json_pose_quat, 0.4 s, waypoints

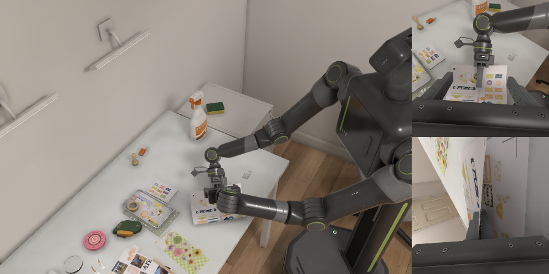R 580 -147 83, 7 79 -61, -5 -61 -79, 2. L 588 -90 260, -6 -76 -64, -100 8 0, 100. Camera 813 808 1436, -14 -70 -70, -98 21 -2
{"right": {"position": [0.580, -0.147, 0.083], "rotation": [0.439, -0.897, 0.037, -0.019], "gripper": 0.002}, "left": {"position": [0.588, -0.090, 0.260], "rotation": [0.310, 0.614, -0.667, 0.287], "gripper": 0.100}}

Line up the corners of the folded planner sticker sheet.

{"right": {"position": [0.581, -0.147, 0.083], "rotation": [0.438, -0.898, 0.037, -0.019], "gripper": 0.000}, "left": {"position": [0.587, -0.090, 0.168], "rotation": [0.311, 0.614, -0.667, 0.285]}}
